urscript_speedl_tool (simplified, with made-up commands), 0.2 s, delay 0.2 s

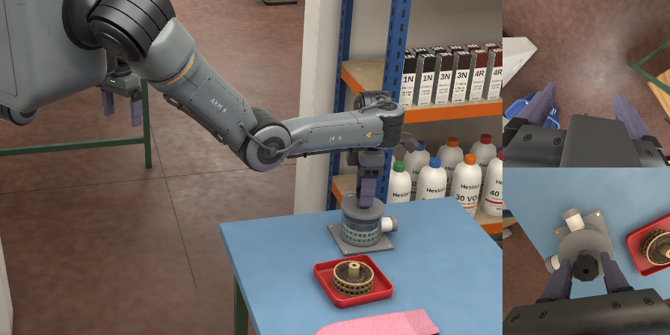R 265 857 1430, 0 100 0, 1 0 -100, 47. L -327 866 1832, 0 100 0, 79 0 -61, 94. Base. Camera 975, 1 49 87, 100 -2 0

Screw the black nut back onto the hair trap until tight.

right: speedl(in_tool([0.001, -0.003, 0.002, 0.00, 0.01, -1.12]), a=5)
right: rq_move(127)
left: speedl(in_tool([0.000, 0.000, 0.000, 0.00, 0.00, 0.00]), a=5)
left: rq_move(0)
set_base([0.000, 0.000, 0.00])
